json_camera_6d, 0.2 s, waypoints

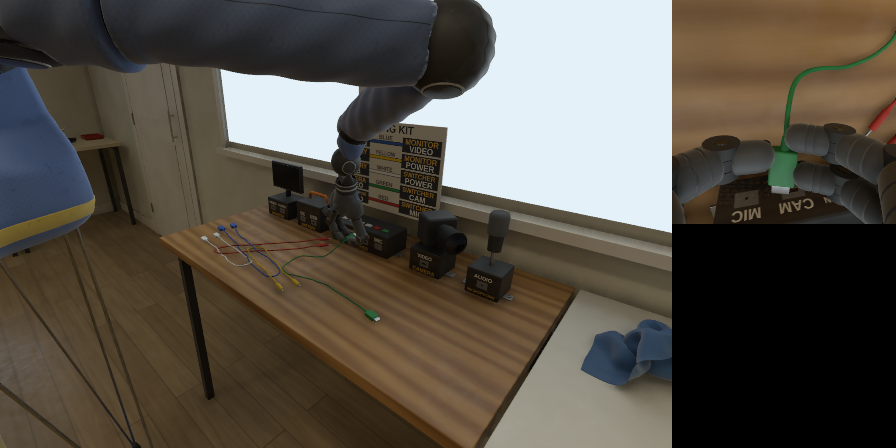R 34 49 1095, 3 80 60, -63 -45 63, 10, tips 0 -18 158, 15 10 159, -15 18 159. Base. Camera 540, -1 -92 -38
{"arm": {"position": [0.034, 0.049, 1.095], "rotation": [-0.772, 0.400, -0.493, -0.635, -0.446, 0.631], "gripper": 0.010, "thumb": [0.000, -0.018, 0.158], "index": [0.015, 0.010, 0.159], "middle": [-0.015, 0.018, 0.159]}, "base": [0.000, 0.000, 0.000]}

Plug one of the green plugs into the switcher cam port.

{"arm": {"position": [0.037, 0.061, 1.121], "rotation": [-0.702, 0.315, -0.639, -0.712, -0.304, 0.632], "gripper": 0.000, "thumb": [0.000, -0.004, 0.149], "index": [0.015, -0.002, 0.152], "middle": [-0.015, 0.006, 0.154]}, "base": [0.000, 0.000, 0.000]}
